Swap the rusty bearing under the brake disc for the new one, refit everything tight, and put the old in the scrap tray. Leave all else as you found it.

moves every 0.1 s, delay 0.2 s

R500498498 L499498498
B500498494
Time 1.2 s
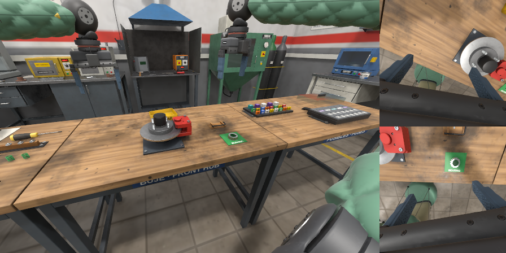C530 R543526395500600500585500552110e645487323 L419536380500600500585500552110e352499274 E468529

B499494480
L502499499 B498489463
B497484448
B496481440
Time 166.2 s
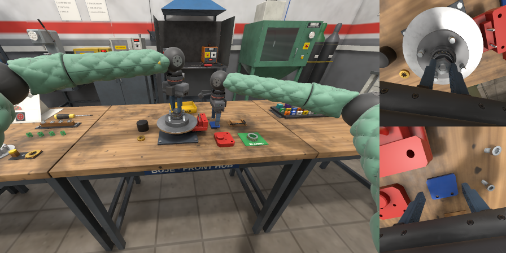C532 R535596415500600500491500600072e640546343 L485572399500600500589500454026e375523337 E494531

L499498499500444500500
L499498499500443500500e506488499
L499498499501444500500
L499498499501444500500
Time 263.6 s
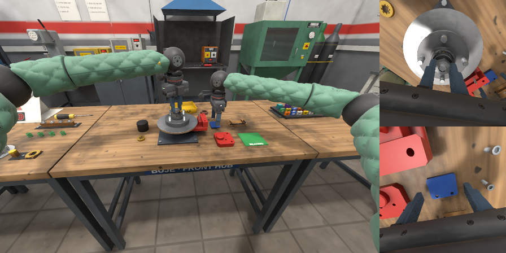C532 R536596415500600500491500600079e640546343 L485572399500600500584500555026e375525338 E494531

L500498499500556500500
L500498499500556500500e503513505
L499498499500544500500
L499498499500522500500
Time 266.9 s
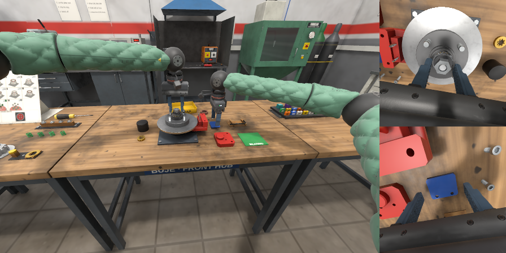C532 R536596415500600500491500600079e640546343 L485572399500600499400500492042e378506332 E494531

L499498499500444501500
L499499498500444501500
L499499499500444500500
L499499499500448500500e513484498
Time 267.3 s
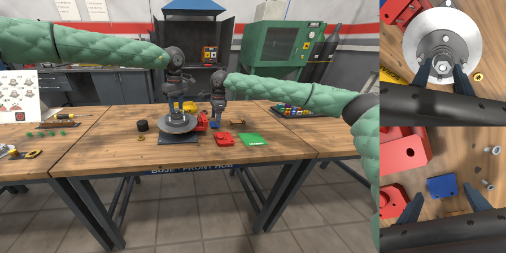C532 R536595415500600500491500600079e640546343 L485572399500600499436500423042e381498329 E494531

L499498499501467500500
L500498498501488500500
L499499499500498500500
L499498500500500500460
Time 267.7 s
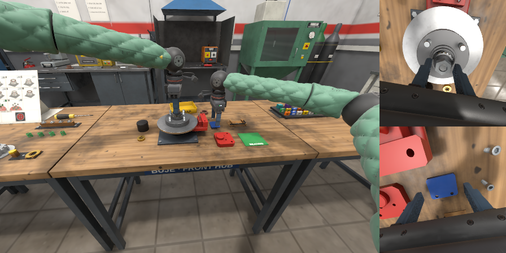C532 R536596415500600500491500600079e640546343 L485572399500600500499500400042e384490326 E494531

L499498499500500500460
L499498498500500500460
L499499498500500500466
hold
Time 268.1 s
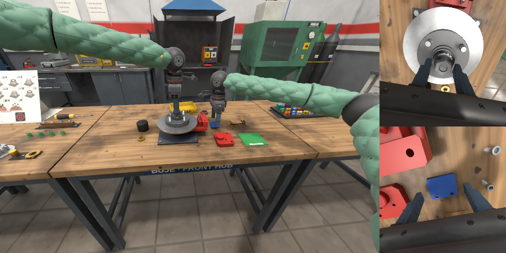C532 R536596415500600500491500600079e640546343 L485572399500600500501500400034e384490326 E494531

hold
L499499499500504500500
L499499499500523500500
L499499499500543500500
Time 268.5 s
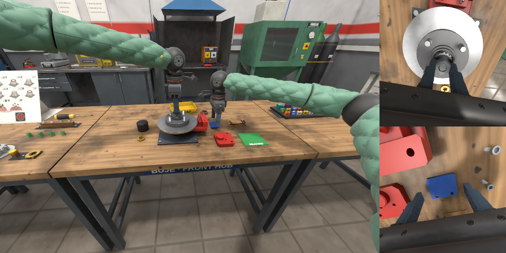C532 R536596415500600500491500600079e640546343 L485572399500600500501500400026e384490326 E494531

L499499499500553500500
L499499499500555499500
L499499499500554499500e497525512
L499499499500556500500
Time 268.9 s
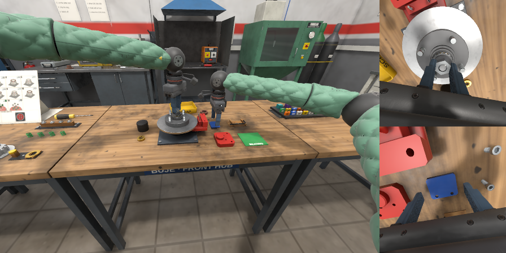C532 R536596415500600500491500600079e640546343 L485572399500600500443500418026e381496329 E494531

L499499499500556500500
L500499499500555500500
L500499499500556500500e500522510
L500499499500555500500
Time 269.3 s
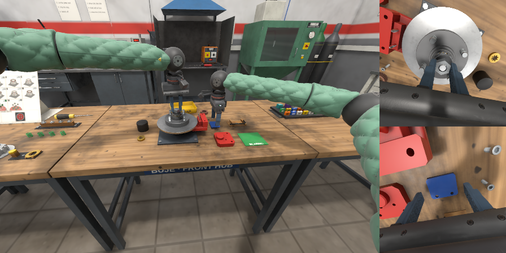C532 R536596415500600500491500600079e640546343 L485572399500600500401500484026e378504331 E494531

L499499499500556500500
L499499499500555500500e501520509
L499499499500555500500
L500499499500556500500
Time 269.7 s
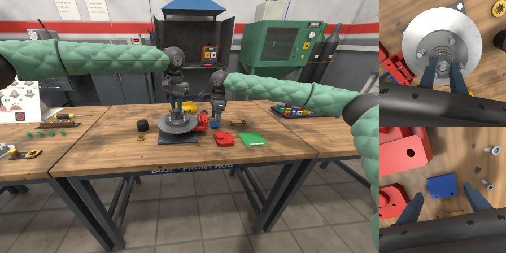C532 R536595415500600500491500600079e640546343 L485572399500600500420500559026e376512334 E494531

L500499499500556500500e503519509
L500499499500555500500
L500499499500555500500
L500499499500555500500e502518507
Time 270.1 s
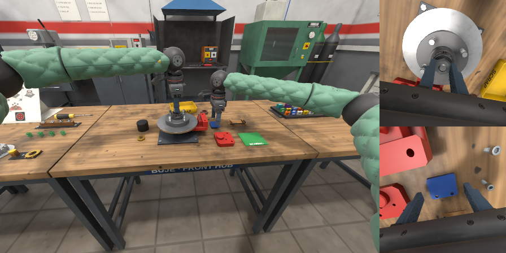C532 R536596415500600500491500600079e640546343 L485572399500600500488500599026e376518336 E494531

L500499499500555500500
L500499499500555500500
L500499499500555500500e503515506
L500499499500556500500
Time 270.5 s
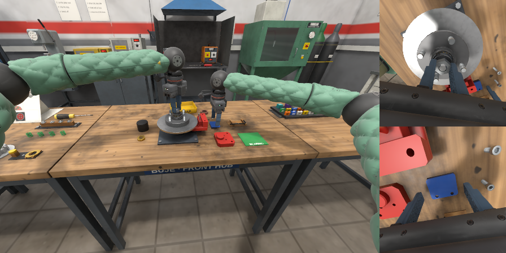C532 R536596415500600500491500600079e640546343 L485572399500600500563500578026e375524337 E494531

L500499499500556500500
L500499499500556500500
L500499499500556500500e505513506
L500499499500551500500
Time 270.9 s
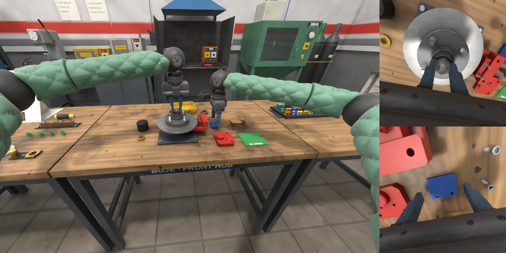C532 R536596415500600500491500600079e640546343 L485572399500600500600500508026e375529339 E494531

L499498499500534500500
hold
hold
hold
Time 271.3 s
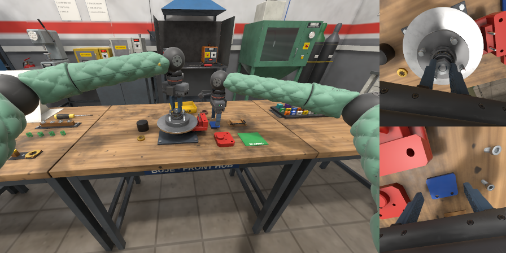C532 R536596415500600500491500600079e640546343 L485572399500600500587500451026e375532339 E494531

L499498499500500500516
hold
hold
hold
L500499498500488500500
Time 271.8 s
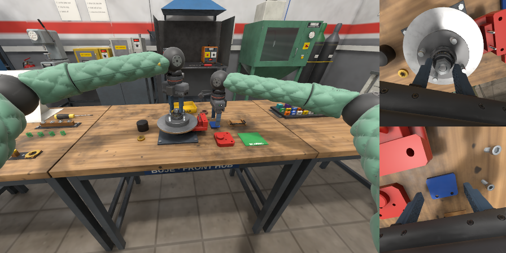C532 R536596415500600500491500600079e640546343 L485572399500600500587500450042e375532339 E494531

L500499498500466500500
L499499499500451500500e504494501
L499498499500445500500
L499498499500445500500
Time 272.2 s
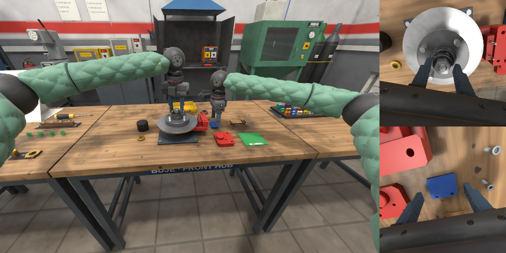C532 R536596415500600500491500600079e640546343 L485572399500600500598500480042e375532339 E494531

L499499498500444500500e504493500
L499498499500444500500
L499498499501444500500
L500498499500445500500e504492500
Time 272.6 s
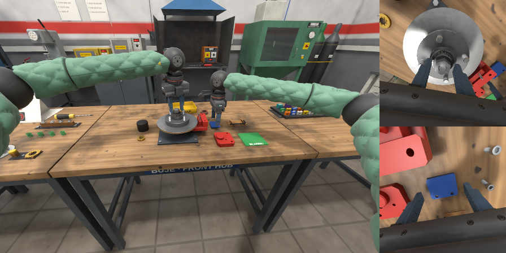C532 R536596415500600500491500600079e640546343 L485572399500600499583501556042e375527338 E494531

L499498498500445500500
L499498499500446500500
L499499499501446500500e505491500
L499499499501445500500
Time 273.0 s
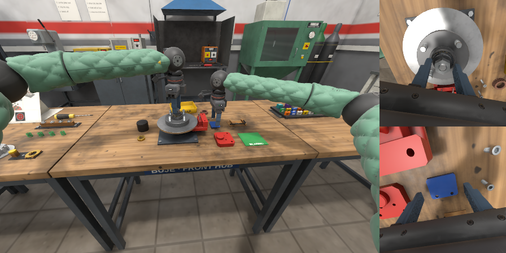C532 R536596415500600500491500600079e640546343 L485572399500600499516501599042e375521337 E494531

L499498498500445500500
L499498499500444500500e506490499
L500499499500445500500
L500498499500445500500
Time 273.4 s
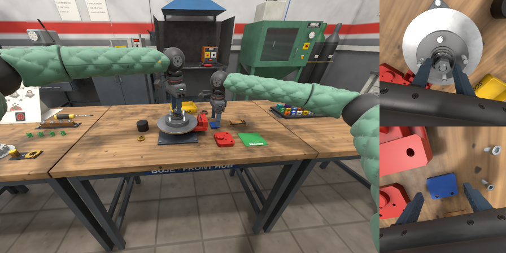C532 R536596415500600500491500600079e640546343 L485572399500600499440500580042e376516335 E494531

L499498499500445500500e507488499
L499498499500445500500
L499498498501446500500
L499499498500445500500e509487499
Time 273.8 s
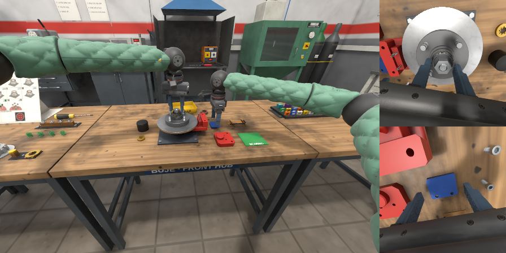C532 R536596415500600500491500600079e640546343 L485572399500600499401500512042e377509333 E494531

L499499499500444500500
L500498499500444500500
L499498499500445500500
L499498499500445500500e513484497
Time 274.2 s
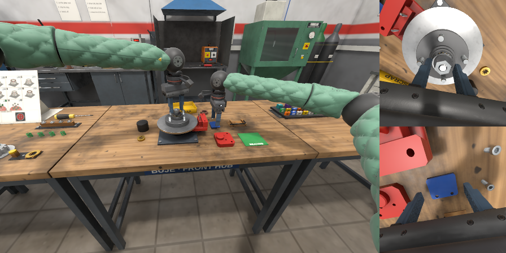C532 R536596415500600500491500600079e640546343 L485572399500600500422500437042e379502331 E494531

L499498499500444500500
L499498498500457501500
L499498499500478500500
hold
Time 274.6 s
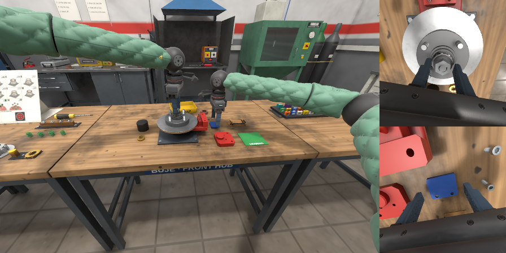C532 R536595415500600500491500600079e640546343 L485572399500600500490500401042e383493327 E494531

hold
L499499499500500500460
L499498498500500500460
L499498498500500500460
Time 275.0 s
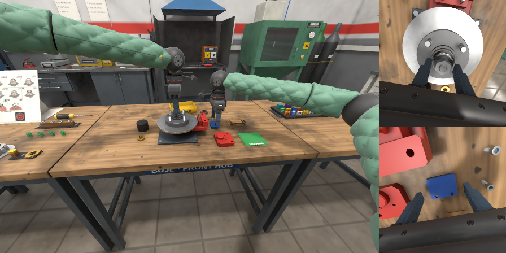C532 R536596415500600500491500600079e640546343 L485572399500600500501500400042e384491327 E494531

L499498499500500500460
hold
hold
L499499499500513500500
L499499499500534500500
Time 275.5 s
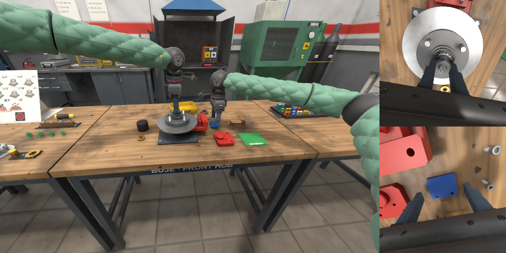C532 R536595415500600500491500600079e640546343 L485572399500600499501499400026e384491327 E494531

L499499499500549500500
L499499499501554500500e496524512
L500499499500556500500
L500499499500555500500
